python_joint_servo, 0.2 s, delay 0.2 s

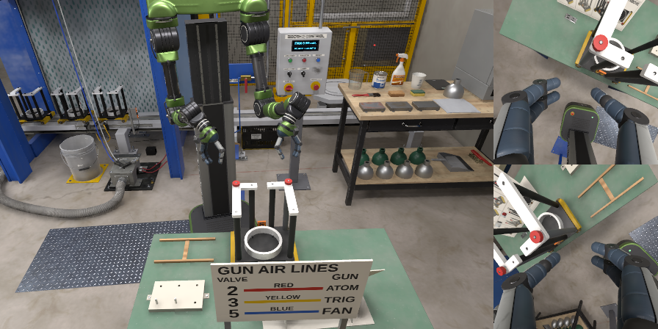R joints -11 1 120 25 -68 143, 552 -79 401, 33 10 -94, -63 -71 -30, 46, tips 0 -32 145, 12 31 147, -12 31 147. L joints 13 13 109 44 -101 95, 591 252 402, 34 2 -94, 14 -99 3, 46, tips 0 32 145, 12 -31 146, -12 -31 146. Torso joints 835. Base. Camera 1797 -202 1221, -81 17 -56, 22 98 -2
right.servo_j([-0.191, 0.022, 2.097, 0.445, -1.195, 2.490])
right.gripper.move(0.046)
right.move_thumb(0.000, -0.032, 0.145)
right.move_index(0.012, 0.031, 0.147)
right.move_middle(-0.012, 0.031, 0.147)
left.servo_j([0.226, 0.232, 1.897, 0.775, -1.769, 1.666])
left.gripper.move(0.046)
left.move_thumb(0.000, 0.032, 0.145)
left.move_index(0.012, -0.031, 0.146)
left.move_middle(-0.012, -0.031, 0.146)
torso.move(0.835)
base.move(0.000, 0.000, 0.000)

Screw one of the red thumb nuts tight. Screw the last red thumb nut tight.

right.servo_j([-0.192, 0.022, 2.098, 0.443, -1.196, 2.492])
right.move_index(0.012, 0.031, 0.146)
left.servo_j([0.227, 0.219, 1.914, 0.768, -1.768, 1.668])
left.move_thumb(0.000, 0.031, 0.146)
left.move_index(0.012, -0.030, 0.146)
